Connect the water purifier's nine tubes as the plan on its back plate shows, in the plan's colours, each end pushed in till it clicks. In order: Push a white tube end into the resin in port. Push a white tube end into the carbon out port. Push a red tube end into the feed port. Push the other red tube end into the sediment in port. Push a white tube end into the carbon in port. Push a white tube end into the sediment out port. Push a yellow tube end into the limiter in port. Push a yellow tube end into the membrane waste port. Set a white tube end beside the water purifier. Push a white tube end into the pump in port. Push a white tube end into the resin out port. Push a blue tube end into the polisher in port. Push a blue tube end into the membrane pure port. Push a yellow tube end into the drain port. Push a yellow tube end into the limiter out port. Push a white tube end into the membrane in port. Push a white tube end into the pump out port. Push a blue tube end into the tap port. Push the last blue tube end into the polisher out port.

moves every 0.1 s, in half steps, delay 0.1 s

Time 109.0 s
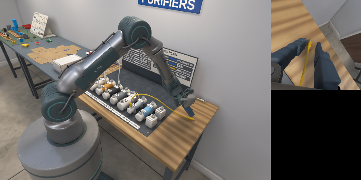C535 R592669431561579488498487401030e499543412

R499512502
R497504501
hold
hold
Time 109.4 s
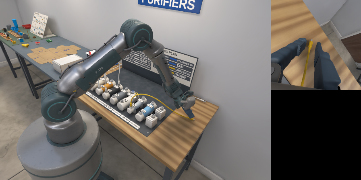C535 R593670431561579489498487401030e500544412

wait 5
R496498503
hold
hold
hold
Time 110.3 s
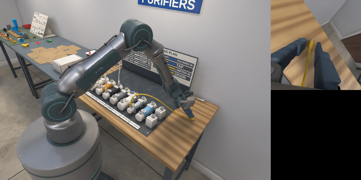C535 R592670431561579489498487401030e500544413

R498498499
R502502501500500500493
R510510503501498498500
R515518506501494498492
R511524504
R505526503
